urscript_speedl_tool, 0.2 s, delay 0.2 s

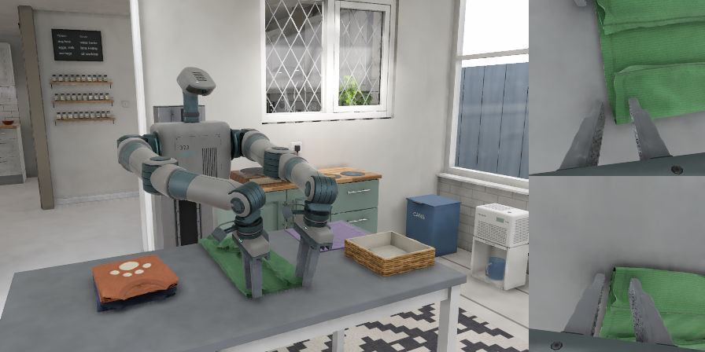R -36 493 1025, 3 98 22, -44 -18 88, 34. L 100 493 1086, -17 98 12, -40 -18 90, 34. Base. Camera 517, 0 19 98, 100 1 0

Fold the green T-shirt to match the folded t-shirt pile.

speedl(in_tool([0.000, 0.000, 0.000, 0.00, 0.00, 0.00]), a=5) # right
rq_move(188) # right
speedl(in_tool([-0.003, -0.003, 0.006, 0.00, 0.00, 0.00]), a=5) # left
rq_move(188) # left
set_base([0.000, 0.000, 0.00])
